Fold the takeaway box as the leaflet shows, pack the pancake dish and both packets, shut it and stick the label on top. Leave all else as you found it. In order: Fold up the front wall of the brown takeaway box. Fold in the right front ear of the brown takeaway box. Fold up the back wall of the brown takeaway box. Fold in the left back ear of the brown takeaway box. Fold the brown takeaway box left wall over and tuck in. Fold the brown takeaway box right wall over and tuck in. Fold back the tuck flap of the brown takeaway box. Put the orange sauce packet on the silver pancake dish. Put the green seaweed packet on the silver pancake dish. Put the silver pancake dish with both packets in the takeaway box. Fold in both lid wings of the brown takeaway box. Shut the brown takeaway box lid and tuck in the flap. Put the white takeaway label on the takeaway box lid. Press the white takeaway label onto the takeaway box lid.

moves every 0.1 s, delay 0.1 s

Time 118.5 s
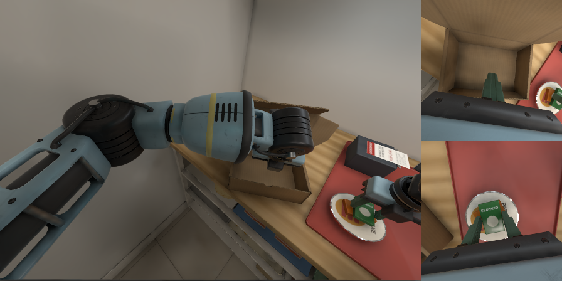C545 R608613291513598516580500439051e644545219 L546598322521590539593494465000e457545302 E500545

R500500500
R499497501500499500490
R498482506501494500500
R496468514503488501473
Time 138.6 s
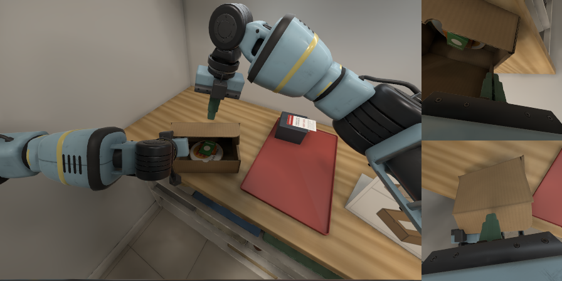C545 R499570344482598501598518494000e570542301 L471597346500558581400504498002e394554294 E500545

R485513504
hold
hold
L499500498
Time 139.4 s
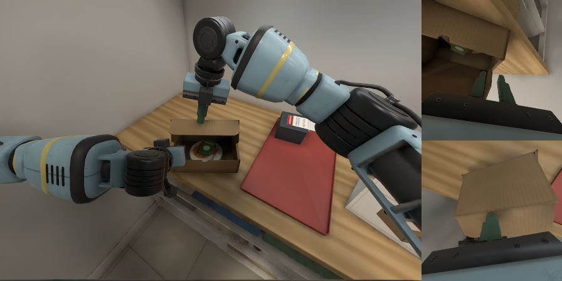C545 R494574345481598501598519494000e563544302 L469597336502560580400504499026e392554293 E500545

R500505498 L466489493487504500500
R500507496 L469487509486508498515
R500510494 L481483526487516495500
R500513491 L493481536489522492519e481484479
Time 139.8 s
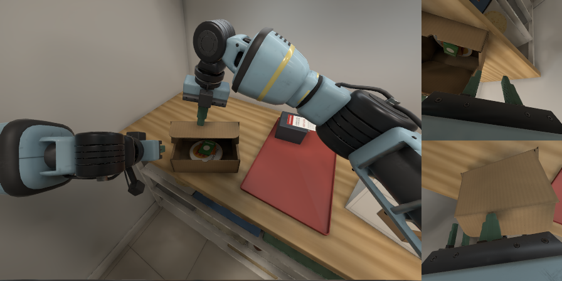C545 R494575344481598502598519494000e564545302 L455591335510574567400506508046e376548282 E500545

R500514491 L503481540490524490500
R500514492 L509483539490524490521
R500515492 L520488535488524491500
R500516493 L533494530487523492520
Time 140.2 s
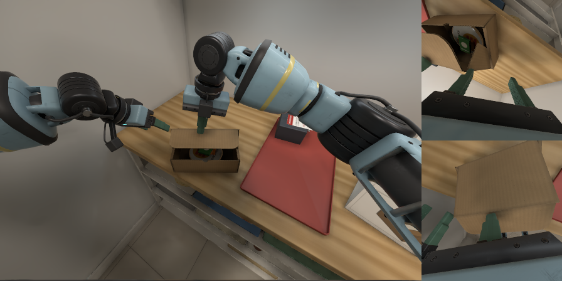C545 R493580339482598502598519494000e566548302 L457584352540580546411523539081e373543278 E500545

R501512495 L541499525486521493500
R501507498 L541500522486519494500
L539502520488517495512
R501502501500500500500 L537506518490514495500
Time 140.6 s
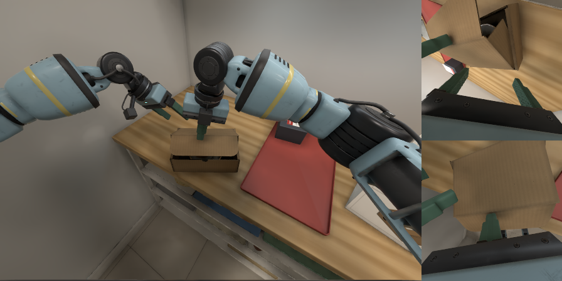C545 R493584337481598502598519494000e568551301 L475583362557581513428541557104e391545293 E500545

R501502501 L534513516492511496500
L527526511496506498500
L518539506
L507541504500500500500
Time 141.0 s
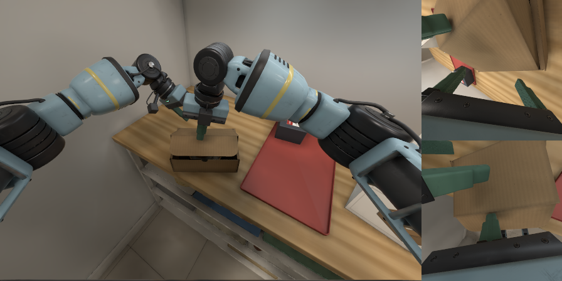C545 R493584337481598501598519494000e568551301 L488591366561579497439550561109e413550302 E500545

L502533503
L500519502
R501502501
hold
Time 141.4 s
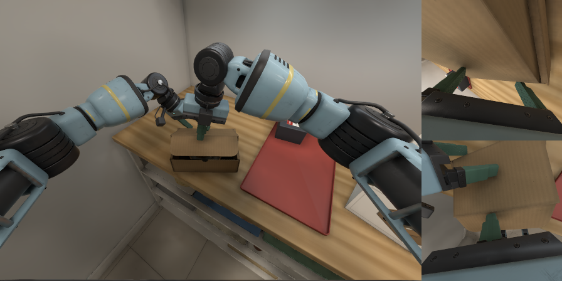C545 R493584337481598501598519494000e568551301 L490602368561579498439549562110e417556302 E500545

hold
R502502480490498500500e503504499 L500502499499499501500
R502505459480495500500e502509499 L501503500
R499515457475494501500 L502502502500499500500
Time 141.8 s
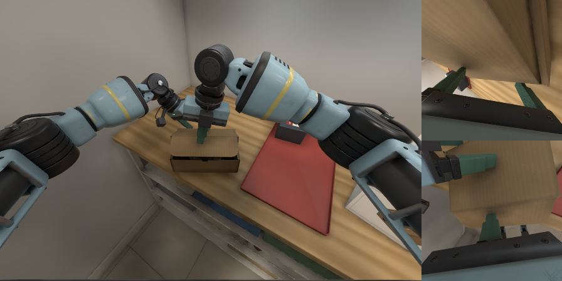C545 R493584331481598491598519495000e568552301 L490603368561579498438549561109e417557302 E500545

R497526467474495501500e492520498 L502502502500499500500
R498530488484497500500e494511499 L501501502
R500526508499500500500e499504500
R502519521513502500500
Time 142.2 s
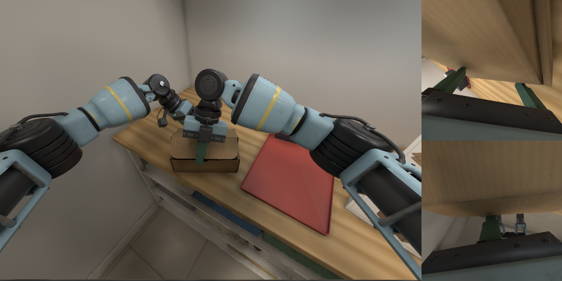C545 R492595321481591464598519495000e566558301 L491603368561579498438550560109e418557302 E500545

R502512527521503500500
R502505529522504500500 L500502500
R501501527520504500500 L500506500
R501501517514503500500 L500511499500500501500
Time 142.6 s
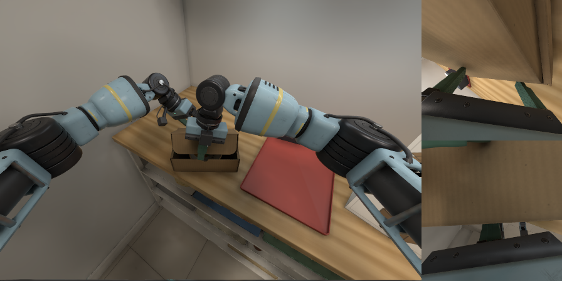C545 R493600332481598491598519496000e569558301 L491602369562579499438550560110e418557303 E500545

R500503506508502500500 L500515498
R500505498 L499514499
R502501494 L499515500
R510489485 L499517500
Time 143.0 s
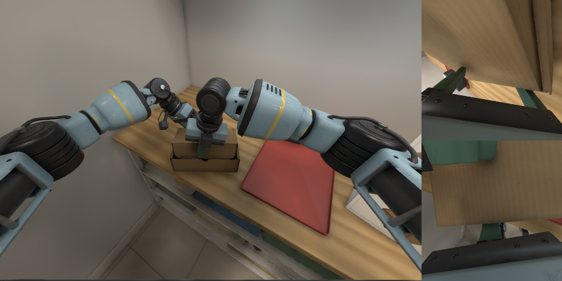C545 R493601333481598501598519496000e571558300 L491607369562579498438550560110e418559303 E500545

R520476477e526489497 L500518500
R532470477e535485495 L500518500
R541470484 L500513500
R538478492 L499493500
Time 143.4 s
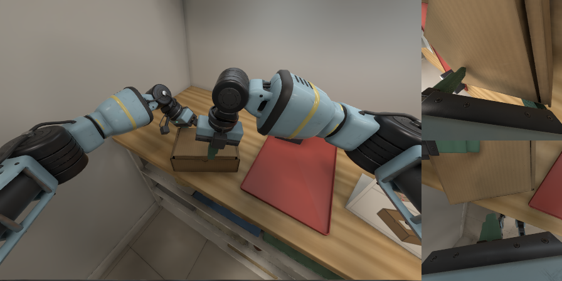C545 R503591325481598502598519496000e582554299 L491612368562579498438550560110e419561302 E500545

R531486498 L499470499
R527491499 L499455499
R524492499 L499457498
R515495500 L500473499
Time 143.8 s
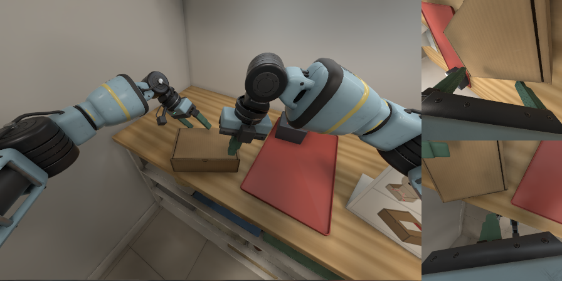C545 R516584323481598502598519496000e594551294 L491599368561579499437549560109e417556302 E500545

L500491500
hold
R499500500
hold
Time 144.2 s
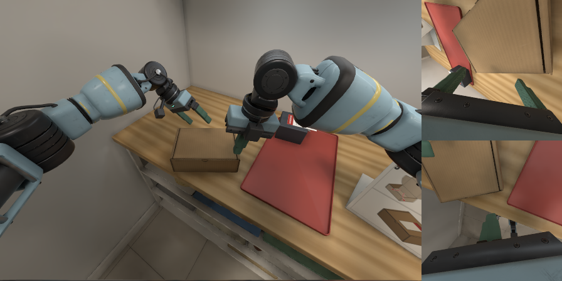C545 R519584323481598501598519496000e597551293 L491594368561579499437549560109e416552303 E500545

hold
R520491498500499497500 L497497507509502512488e505482502
R540482496500499495500 L493493514519505524476
R550479495500500494500 L492489516523506528500
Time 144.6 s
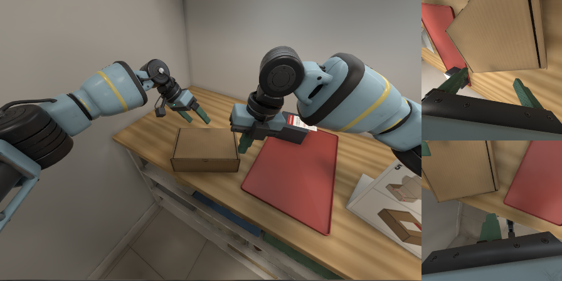C545 R525581322484599501599516497000e599550292 L490593370552586505434536566093e417550303 E500545

R551484494499500493500e528486483 L492494516523505527488
R550487495500499493500e530479479 L490493518525505527500
R549490495500499493500e531482476 L490493518525505527488
R543493495500500494500e525483478 L492493518525505526500
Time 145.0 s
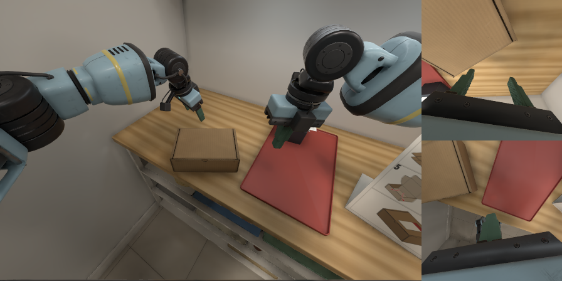C545 R546574319493600501600507497000e612543284 L486590378517592536436482575068e421537303 E500545

R533497497499500496500e519488482 L493495518526505525488
R518499499e508493491 L492496518526505524500
R505500500500500499500 L491496518527505524488
L492498518528506524500
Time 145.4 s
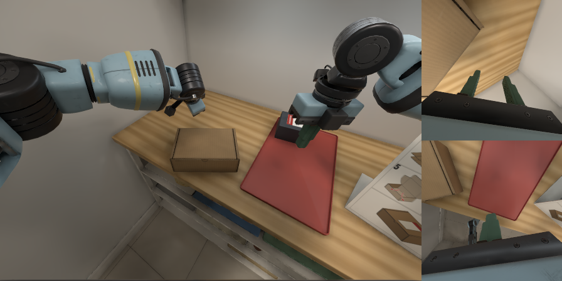C545 R558573318498600500600502498000e620538276 L482587386490572569457434562043e426530303 E500545

L494499517528506523488
L495499517528505522500
L497500515527505520500
L499500509517503512500
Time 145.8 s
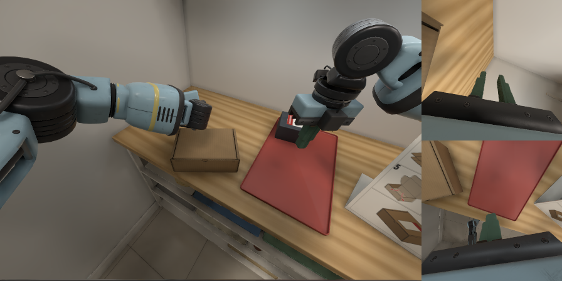C545 R558573317498600500600502498000e620538276 L480587393480531593489405530026e433533304 E500545

L500499503507501504500
L499499500
hold
R500500500
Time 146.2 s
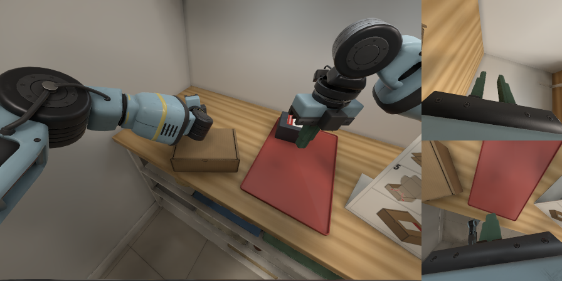C545 R558573318498600501600502498000e620538276 L480587394480519596496402519026e436536304 E500545

hold
B500499497
B499497488
B498495474
B496492460
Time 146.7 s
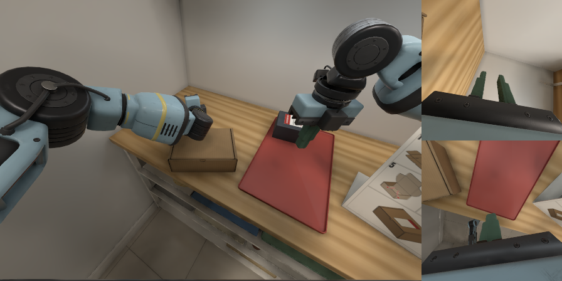C545 R558573317498600500600502498000e619538277 L480587394480520596496402519026e435536304 E500545

B495489448
B494487439
B494486432
B493485428
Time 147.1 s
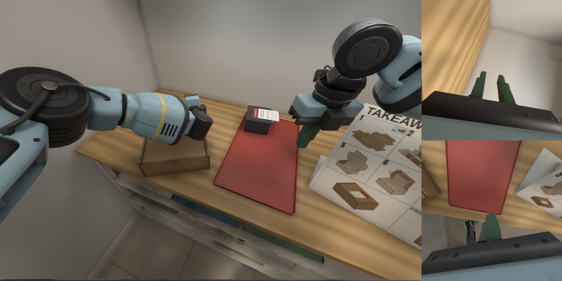C545 R558573317498600500600502497000e617538279 L480587394480519596496402519026e432536303 E500545

B493485426
B493485427
B494486430
B494487437
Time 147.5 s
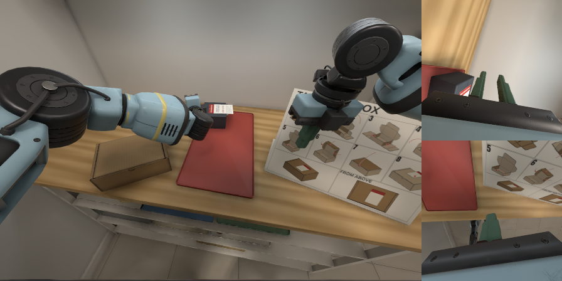C545 R558573317498600501600502498000e617538280 L480587394480519596496402519026e432536303 E500545

B495489446
B496491457
B497494469
B499497483
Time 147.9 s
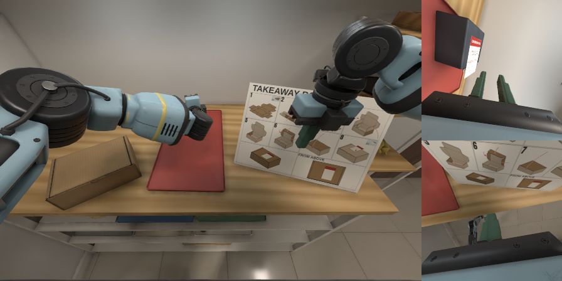C545 R557573318498600501600502498000e619538278 L480586394480519596496402519026e434536304 E500545

hold
hold
hold
hold
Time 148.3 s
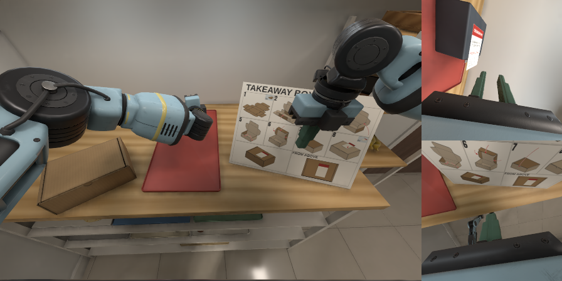C545 R558573317498600500600502498000e620538276 L480587394480520596496402519026e436536304 E500545

hold
hold
hold
L502514502
L504528504
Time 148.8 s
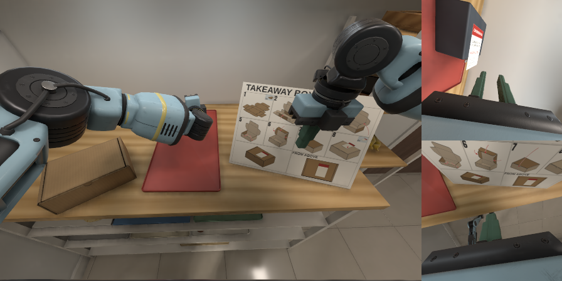C545 R558573317498600500600502498000e620538276 L480587394480519596496402519026e436536304 E500545

L505535504499501500500
L504532506499501500496
L501526512
L499519519
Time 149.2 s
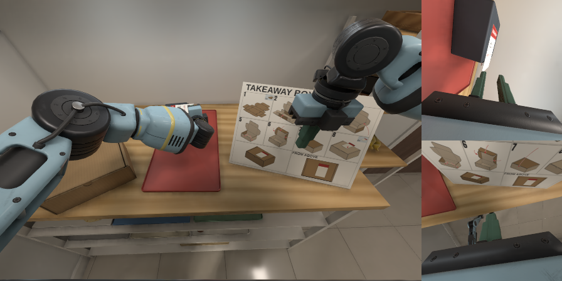C545 R558573317498600500600502498000e620538276 L482599396481520596496402520022e440546305 E500545

L497510521
L497504518499500500478
L497500511
hold
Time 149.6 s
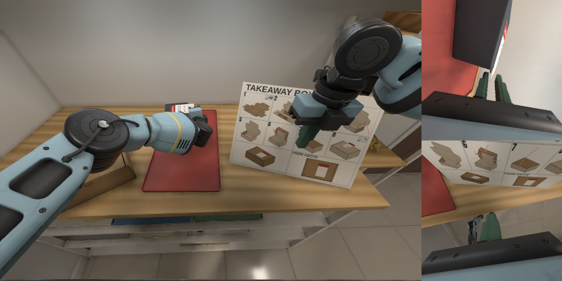C545 R558573317498600500600502498000e620538276 L481604404481521596496402520008e445554304 E500545

hold
L500500500
L500490500
L501478499
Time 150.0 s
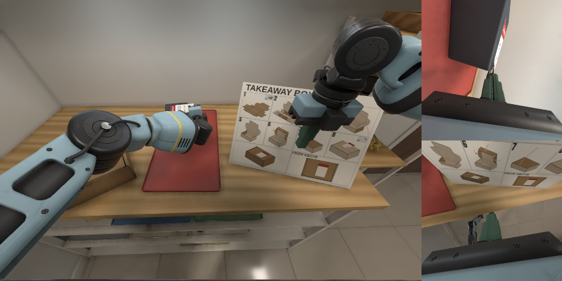C545 R558573317498600500600502498000e620538276 L481604405481521596496402520000e445554304 E500545

L501471497
L501472495
L501472494500501500500e491473500
L503474492498502500500
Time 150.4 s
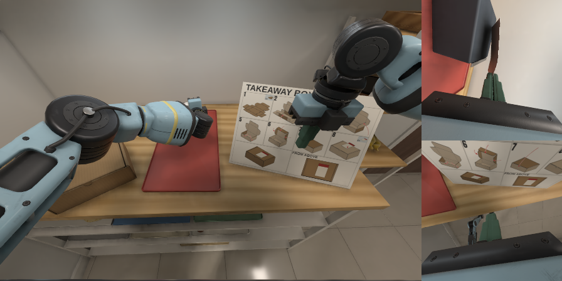C545 R558573317498600500600502498000e620538276 L481594404481521596496402521000e442546305 E500545

L506481485489509499500
L509487476479517498500
L509488470475522498500
L511489467475524500500
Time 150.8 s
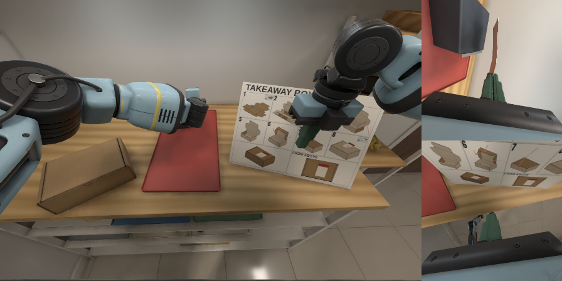C545 R558573317498600500600502498000e620538276 L483585398493536593499407536000e432531304 E500545

L512491467477525502500
L512492466480525503500
L510494465483525504500
L510494464486526505500
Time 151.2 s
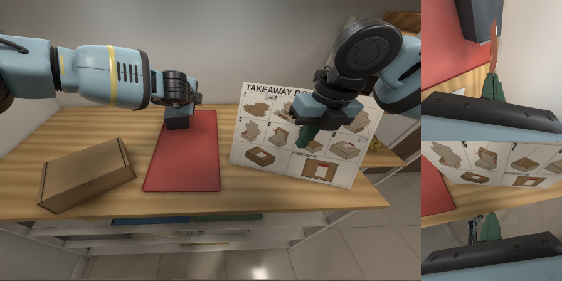C545 R558573317498600500600502498000e620538276 L487582383521565573519424562000e419517298 E500545

L511495461490529504500e478496492
L511498457494532503500
L511500455498534501500
L511504455502534497500
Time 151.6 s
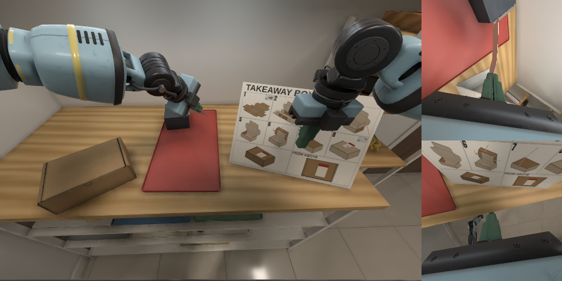C545 R558573317498600500600502498000e620538276 L491580367541577549550436558000e409515295 E500545

L511507457505534492500
L511509459506532487500
L511511461506530483500
L510512463506527480500
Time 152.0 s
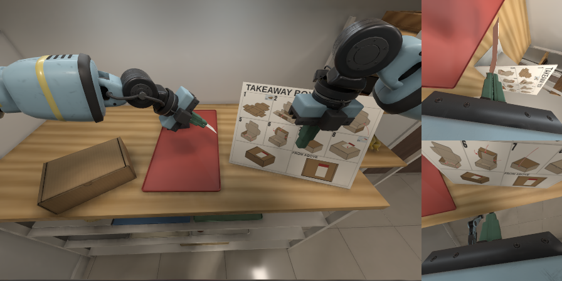C545 R558573317498600500600502498000e620538276 L496582348567569526564428525000e394530293 E500545

L507510471505521482500
L503505486502511490500
hold
hold
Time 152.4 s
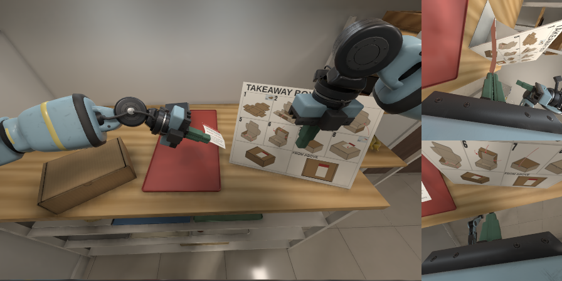C545 R558573317498600500600502498000e620538276 L499586336586550506550414503000e387551290 E500545

L500501500500500499500
hold
hold
B500501503
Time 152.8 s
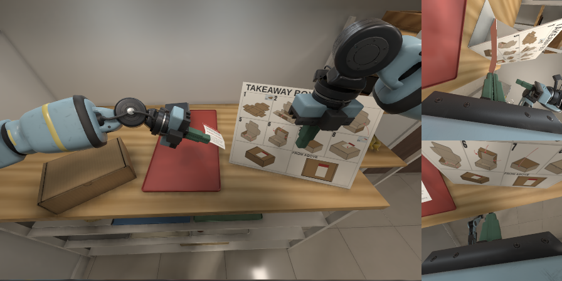C545 R558573317498600500600502498000e620538276 L499586336587550506549413503000e386552290 E500545

B501505512
B502511525
B503518539
B504523551
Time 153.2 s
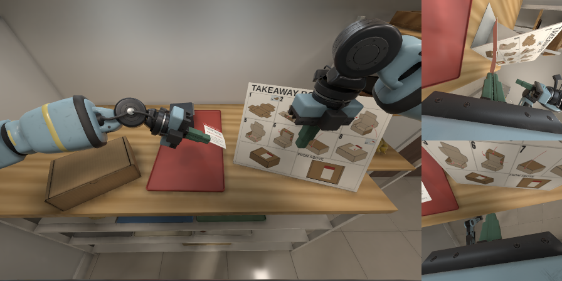C545 R557573318498600501600502498000e619538276 L499586336587550506550413503000e386552290 E500545

L498500500500500500500 B504527561
B504530568
B504532573
B505533574
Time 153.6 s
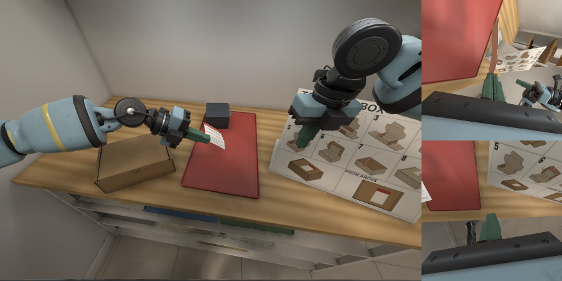C545 R557573317498600500600502498000e620538276 L499586336586550506550413503000e386552290 E500545

B505532572
B504530567
B503526561
B503522551
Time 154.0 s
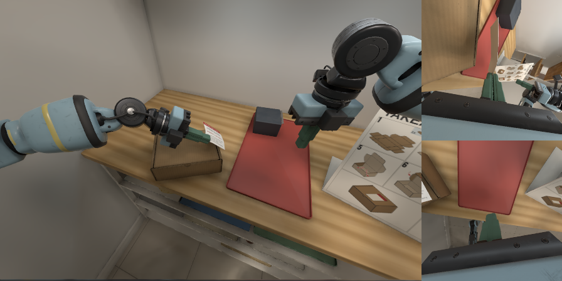C545 R558573317498600500600502498000e620538276 L499586335587550506550413503000e387552289 E500545

B503517539
B502511526
B501505512
hold
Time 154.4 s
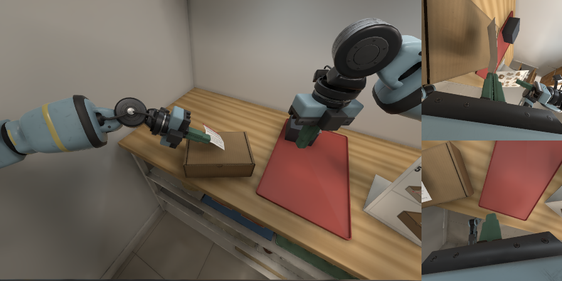C545 R558573317498600500600502497000e621538276 L499586335587550506549413503000e387552290 E500545

hold
hold
hold
hold
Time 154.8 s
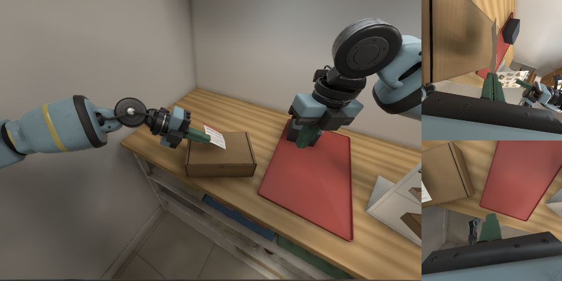C545 R558573318498600500600502498000e620538276 L499586336587550506550413503000e386552290 E500545

hold
hold
R484506516 L505506500
R468511532 L510513499
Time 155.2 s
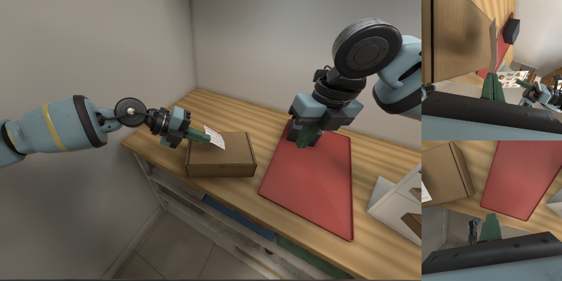C545 R558573317498600500600502498000e620538276 L499586336587550506550413503000e387552290 E500545

R460515538500500499500 L511517500
R461515538 L511516500
R462516537 L511516499
R463518536 L510517499
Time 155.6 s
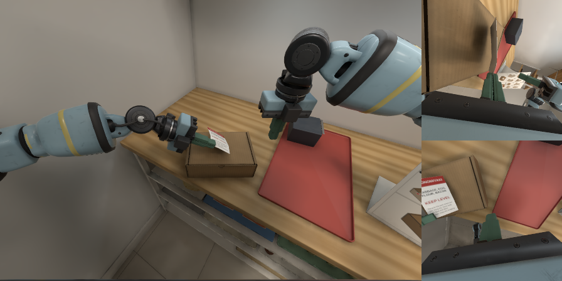C545 R543579332499600500600501497000e605540289 L504592335587550506550413503000e390555292 E500545

R463521536500500499500e454504519 L508517500
R464523536e451504517 L506516501
R466528533 L505514500
R472533527501499500500 L504511500
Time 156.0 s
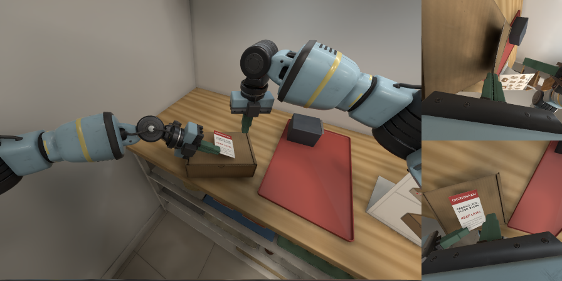C545 R528587348500600499600500497000e584542298 L507599335587550506550413503000e393559293 E500545

R484525516 L502507500
R494513506 L501503500
hold
R500501500
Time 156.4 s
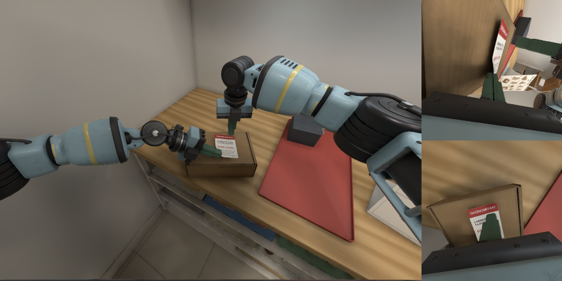C545 R520597356500600499600500498000e573547301 L508603335587550506550413503000e395561293 E500545

R500500501
hold
R500502500
R500509500
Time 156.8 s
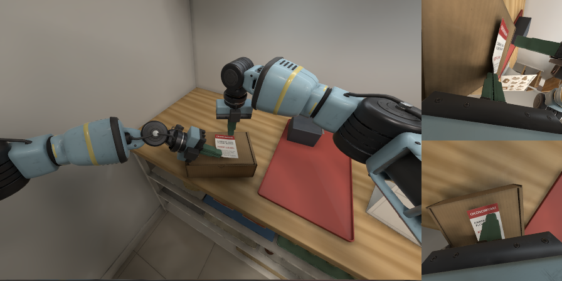C545 R520598356500600500600500498000e573547301 L508603335587550506550413503000e395561293 E500545

R500516500
R500520500
R500519500
R500512500
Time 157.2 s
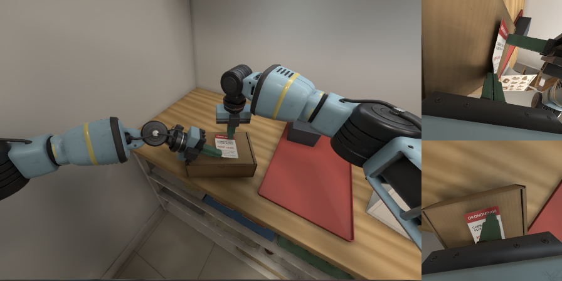C545 R520604356500600500600500498000e573550301 L508603335587550506550413503000e395561293 E500545

hold
hold
L500501500500500500514
L500500500
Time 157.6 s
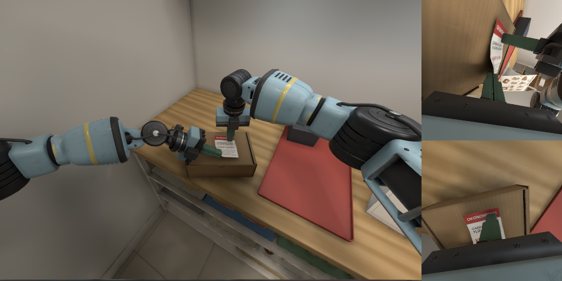C545 R520606356500600500600500498000e573551301 L508603335586550506550413503000e395561294 E500545

hold
hold
L498500500
L489500499
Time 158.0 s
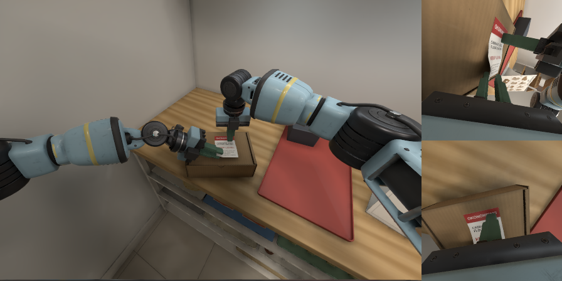C545 R520606357500600500600500498000e573551301 L509603335586550506550413503014e395561294 E500545

L479500499
L474500499
R500504500 L475499498e483498489
R500498500 L479499498
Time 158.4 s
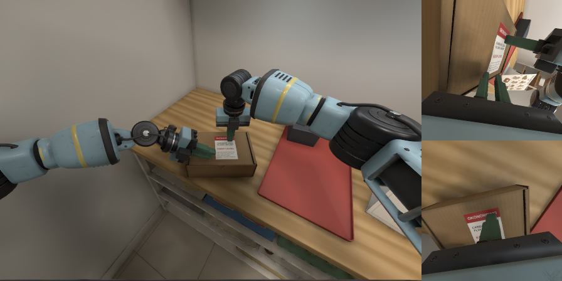C545 R520606357500600500600500498000e573551301 L501602335586550506550413503014e389562290 E500545

R497492500e498492500 L483497500500501501504
R482492500 L485496499
R468497499 L485495498500500500505
R474507499 L484495498
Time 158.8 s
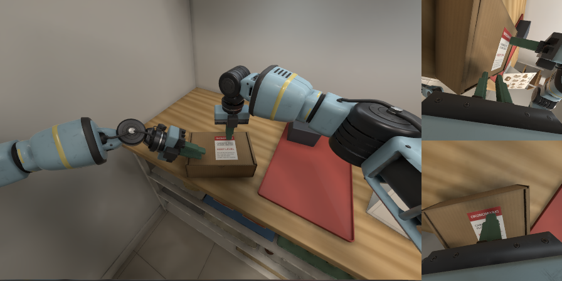C545 R517603357500600500600500498000e570549301 L493601334586551506550414503018e383561286 E500545

R490511500 L484492499500500500507
R501509500 L485491499
R502504500 L486490499500500500510
R502498500 L485490499
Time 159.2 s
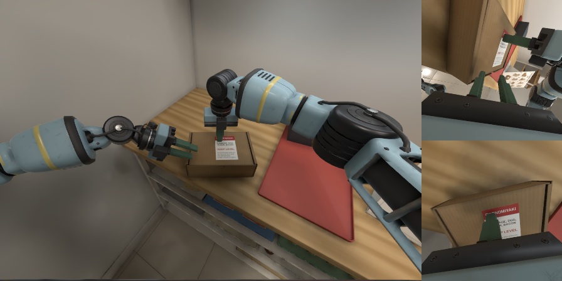C545 R510606357500600500600500498000e564551302 L486598333586550506550414503030e378560282 E500545

R505492498 L485489499500500500511
R516492486 L487488499
R529497472 L488488499
R528504473e543501494 L489488499500500500513
